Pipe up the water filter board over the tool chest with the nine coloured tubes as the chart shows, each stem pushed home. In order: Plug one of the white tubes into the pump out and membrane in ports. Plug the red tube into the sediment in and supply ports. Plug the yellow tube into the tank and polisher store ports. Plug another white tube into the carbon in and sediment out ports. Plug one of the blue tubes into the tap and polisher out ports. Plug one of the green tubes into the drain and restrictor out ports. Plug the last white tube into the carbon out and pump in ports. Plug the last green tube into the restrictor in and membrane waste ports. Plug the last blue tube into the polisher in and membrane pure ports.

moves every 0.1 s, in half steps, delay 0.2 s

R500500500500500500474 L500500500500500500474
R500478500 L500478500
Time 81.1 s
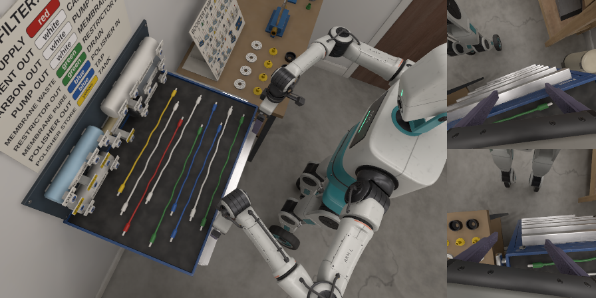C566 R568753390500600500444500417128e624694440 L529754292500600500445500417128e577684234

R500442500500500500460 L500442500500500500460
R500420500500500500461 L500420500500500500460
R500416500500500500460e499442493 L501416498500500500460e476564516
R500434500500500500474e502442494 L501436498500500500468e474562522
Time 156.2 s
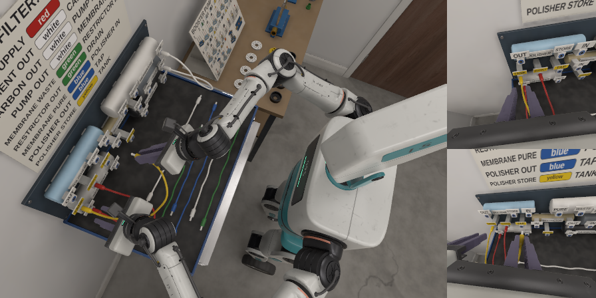C566 R463694324427568507535528590012e555659379 L441708286434570525535500593024e522670206

R491500479467500512500 L603498519498480499500
R480508481469500511500 L601510529498476499500
R463514485474500511500e494530510 L598518535499474497500e478452552
R445524492484500506500e488528493 L592530539499472497500e469446574
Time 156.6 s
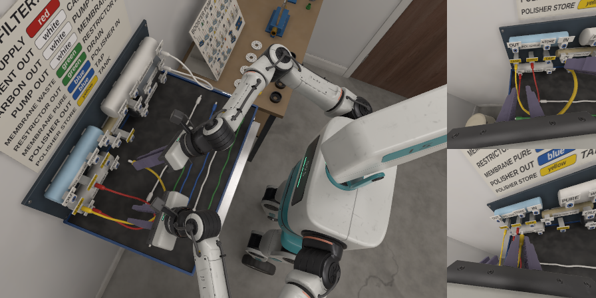C566 R462694319421560490531553579012e555664388 L464705288431570517524500597024e526668202

R435528501 L584544542501472498500e464450598
R437526511499500502500 L564566544501472498500
R447518517 L545582543499470497500
R472510510 L526590546498470499500
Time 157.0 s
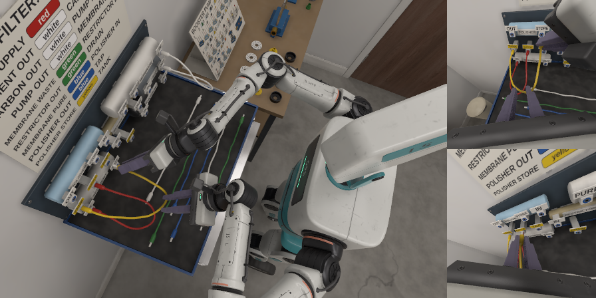C566 R449699318419557485529561574012e552670386 L483713297429570503503500600024e520657218

L509594545500472500500
L487588547503470499500
L466576551503468499505
R499500502 L443558554500468500500e493538590
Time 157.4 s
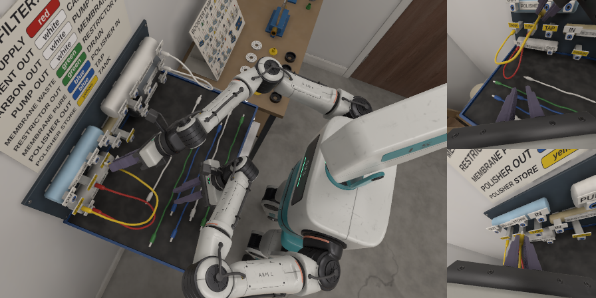C566 R444701320418556485528562573012e551673384 L487733307431571486480500598024e510659247

L431538551500472500500
L455518531502484501500
hold
hold
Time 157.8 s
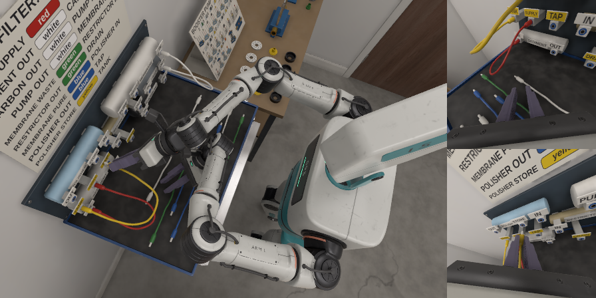C566 R444701320418556485528562573012e551673384 L475745318436570470458501591029e508668268

hold
L497498501500500500500
R500500500
L500500500
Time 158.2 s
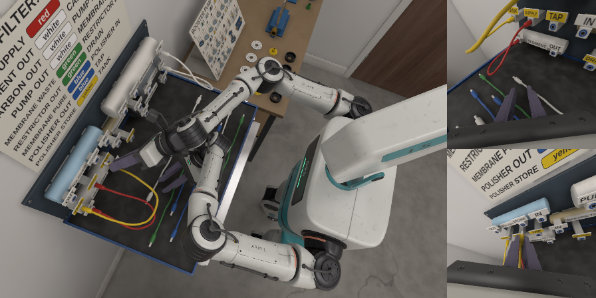C566 R444701320418556485528562573012e551673384 L475745318436570470458500591029e508669269

hold
R497500501
R485498505
R475498509
R475498507
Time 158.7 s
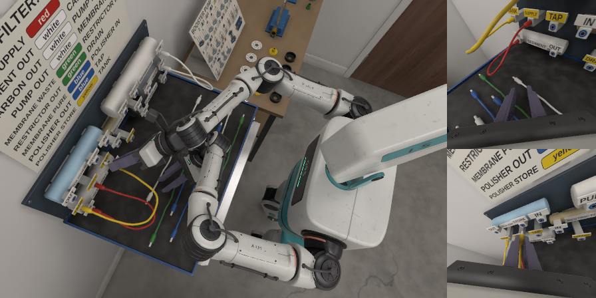C566 R444701320418556485528562574012e551673384 L474744318436570470458500591029e508669269

R482500506
R487500505
R490500504
hold
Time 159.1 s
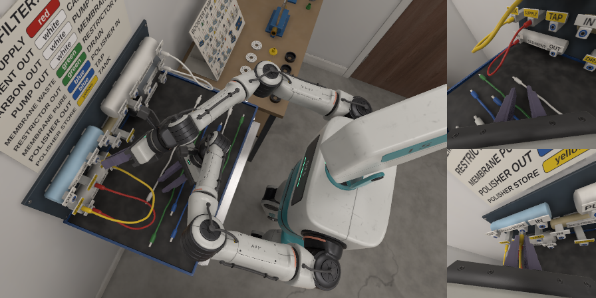C566 R439701322419556485529562573012e550674381 L474744318436570470458500591029e508669269

hold
hold
R482502516498502506500
R468504530495504507500
R454508544497508507500
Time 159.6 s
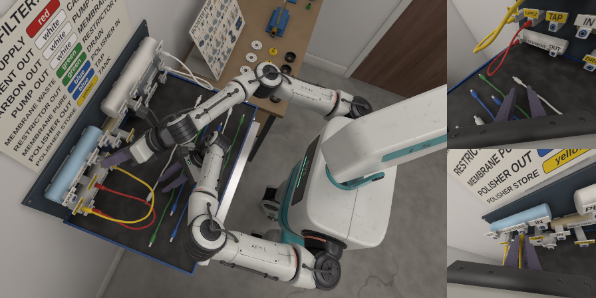C566 R438701322419556485529561573012e550675380 L475744318436570470458500591029e508669269

R444510557501510507500
R440510560
R449510555
R466506534503510503500
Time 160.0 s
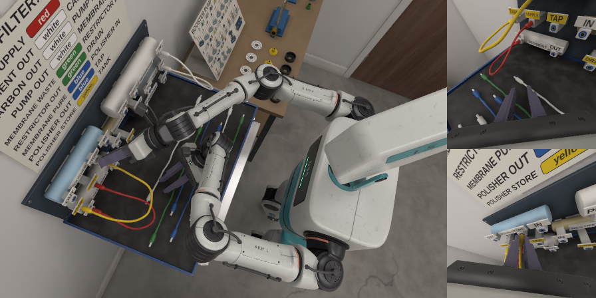C566 R435701323417553481526565572013e549678381 L476744317435570470458499591029e508669269

R483502515502508501500
R491500505502506501500e502484494
R497498501e502488496
R497498501501502503500
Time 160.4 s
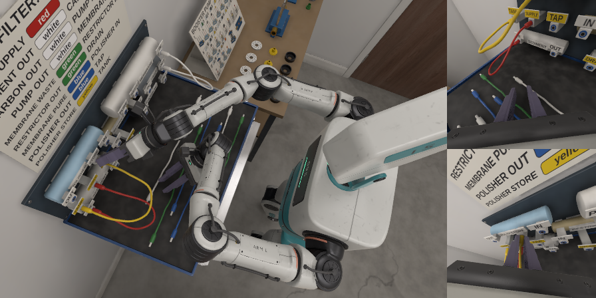C566 R435701323418555481527565571012e549677380 L475744318436570470458500591029e508669269

R497498501
hold
hold
R498498499500500500512
hold
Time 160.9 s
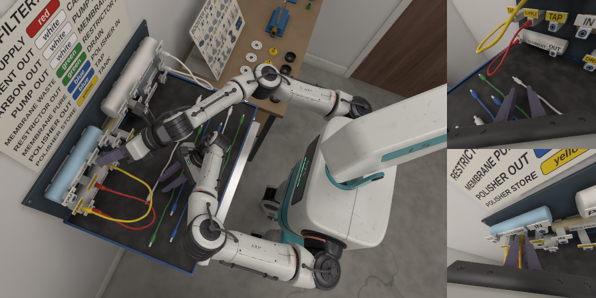C566 R435701323418555483528564571012e550676380 L474744318436570470458500591029e508669269

hold
hold
R518490503
R549474507
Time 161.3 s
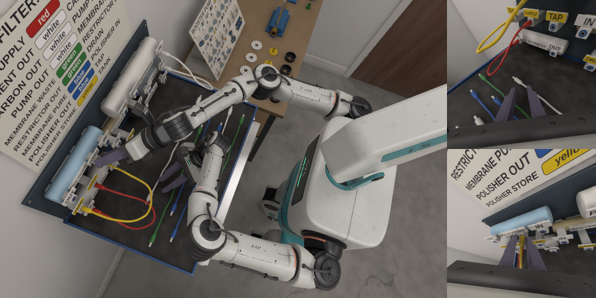C566 R435701323418555483528564571024e549676380 L474744318436570470458500591029e508669269

R577460508
R592456504
R596458508501502498500 L492502494500494500500
R597466521504504495500e537460552 L476506484500482500500
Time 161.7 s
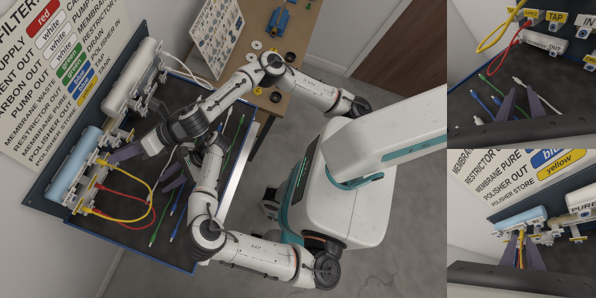C566 R447694324418554483527564571024e553672388 L474744318436570470458500591029e508669269

R586476544508510492500e537462546 L466510477500474500500
R570488571512516488500e538464540 L462512476500472500500
R558496589512518486500 L462512476500472500500
R550500599513520484500 L462510476500474500500
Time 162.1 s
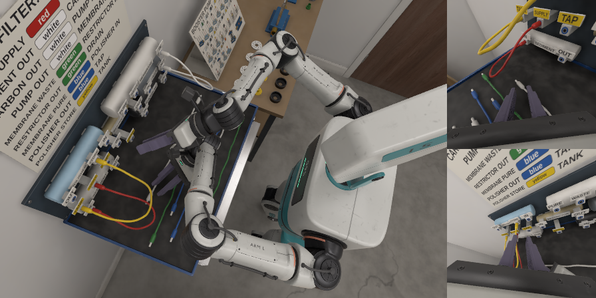C566 R467687332419557490533561572024e560664400 L469746314441571461445500584029e507671270

R547508600516522483500 L473518482500480500500
R549518596516524483500 L489534491
R553528591516524483500 L496534498
R554540588518524484500e525492523 L499516502
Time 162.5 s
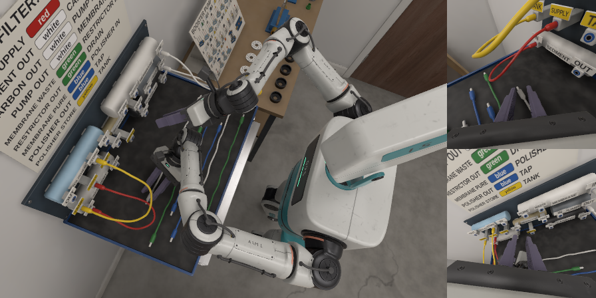C566 R478688353425566508551548571024e568659408 L462750310449571451431500573029e507676272

R554554579517522485500e522496520 L502502501500500500471
R553564570515522485500
R552572563515522485500
R552576558515522485500
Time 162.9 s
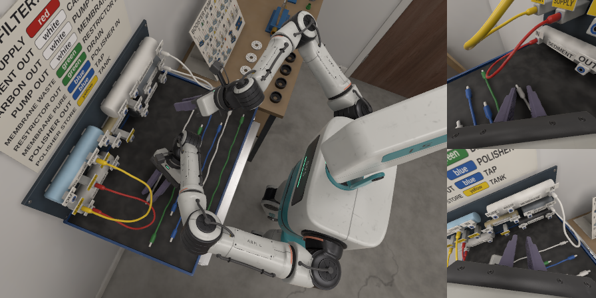C566 R490698371436571529567533566024e574658414 L462753309449571451431500572029e507679273

R553578555514520486500 L500504500
R551578554514520486500
R551578554512522486500
R550578551512520486500e495520507
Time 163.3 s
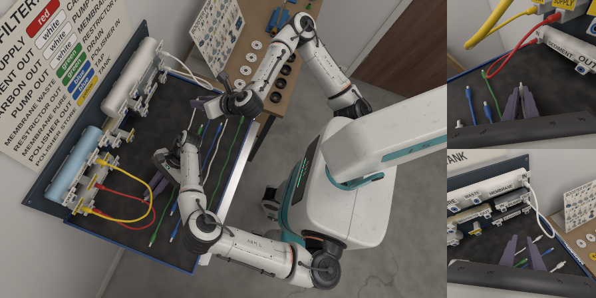C566 R502715384449573546580519558024e575662417 L462753310449571451431500572013e507679273

R550578551514520486500e494508500
R551578554514520486500e492506494
R540560540511516489500e493510497
R518528518505508493500
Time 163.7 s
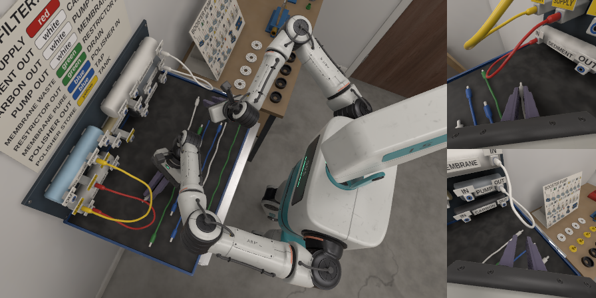C566 R514733396465572561589505545024e574666418 L462753310449571451431500572012e507679273

hold
hold
hold
hold
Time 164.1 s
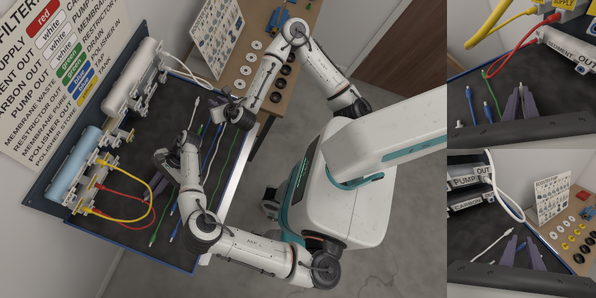C566 R518738400472571565591500540024e573668418 L462753310449571451431500572012e507679273

L502486501500510500500
L504472502500520500500
L504472502500526500500
L506484502500530500500
L507492503500532500500
